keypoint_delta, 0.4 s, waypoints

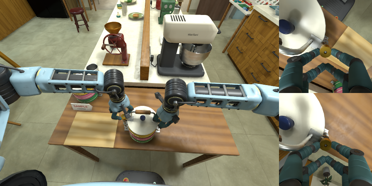R 114 518 226, 0 100 0, 88 0 48, 18, tips 18 -17 130, 19 18 130, -19 5 127, -19 -5 127. L -85 518 270, 0 100 0, -87 0 -50, 19, tips 19 17 130, 19 -17 130, -19 -5 126, -19 5 126. Base. Head 4 53. Camera 682, 0 80 60, 100 0 0

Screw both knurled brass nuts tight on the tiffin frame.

R501500499490500495508500505t500495500i500506500m500507500r500493500 L500500500493499495507499502t500504500i500496500m500495500r500505500 E500500
